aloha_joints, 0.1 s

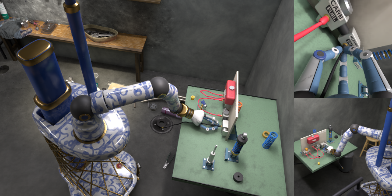R joints -51 79 15 83 40 -67 36, 509 502 700, 90 32 -30, 43 -76 48, 4, tips 0 -11 148, 8 6 146, -7 6 147. Torso joints 475. Base. Camera 684 -380 1923, -38 51 -77, 80 60 0
[-0.896, 1.386, 0.254, 1.447, 0.703, -1.166, 0.629, 0.03, 0.000, -0.011, 0.148, 0.008, 0.006, 0.146, -0.007, 0.006, 0.147, 0.475, 0.000, 0.000, 0.000]

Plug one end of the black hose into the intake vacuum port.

[-0.896, 1.387, 0.254, 1.448, 0.703, -1.166, 0.629, 0.12, 0.000, -0.018, 0.147, 0.015, 0.009, 0.146, -0.015, 0.009, 0.146, 0.475, 0.000, 0.000, 0.000]
